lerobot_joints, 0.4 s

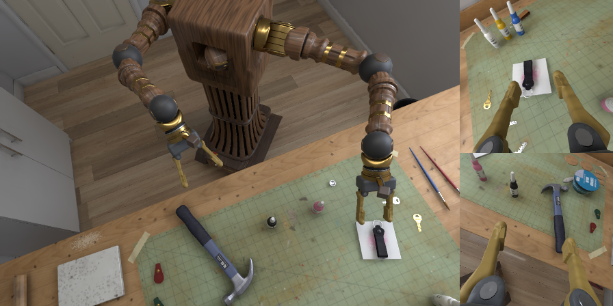R joints 103 -6 97 57 90 56 10, 584 200 163, 40 60 -69, 83 -56 0, 100. L joints -43 89 -128 87 66 54 30, 495 688 84, 67 36 -65, 48 -88 0, 60. Torso joints 312. Camera 754 441 861, -33 -25 -91, -41 91 -10
{"right_j1.pos": 103.1, "right_j2.pos": -6.3, "right_j3.pos": 97.0, "right_j4.pos": 56.7, "right_j5.pos": 89.7, "right_j6.pos": 55.8, "right_j7.pos": 10.5, "right_grip.pos": 100, "left_j1.pos": -42.5, "left_j2.pos": 88.9, "left_j3.pos": -127.9, "left_j4.pos": 86.9, "left_j5.pos": 65.9, "left_j6.pos": 53.8, "left_j7.pos": 30.5, "left_grip.pos": 60, "t1.pos": 312.0}

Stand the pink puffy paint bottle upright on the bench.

{"right_j1.pos": 103.1, "right_j2.pos": -6.3, "right_j3.pos": 97.0, "right_j4.pos": 56.7, "right_j5.pos": 89.7, "right_j6.pos": 55.7, "right_j7.pos": 10.5, "right_grip.pos": 100, "left_j1.pos": -42.3, "left_j2.pos": 71.2, "left_j3.pos": -131.9, "left_j4.pos": 122.0, "left_j5.pos": 30.0, "left_j6.pos": 52.2, "left_j7.pos": 55.4, "left_grip.pos": 60, "t1.pos": 312.0}
